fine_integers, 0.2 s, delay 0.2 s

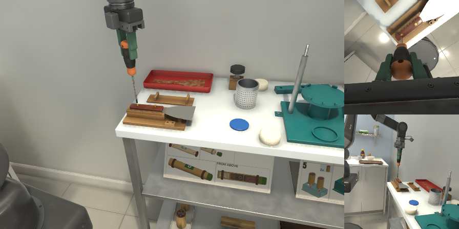R 519 -56 224, 0 0 -100, -41 -91 0, 31. Base. Camera -61 -446 492, 74 34 -58, 39 -92 -5
51870,-5601,22405,-30709,6514,38,3090,0,0,0

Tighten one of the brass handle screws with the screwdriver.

51865,-5836,22288,-30410,-8081,7,2143,-18,1,-1
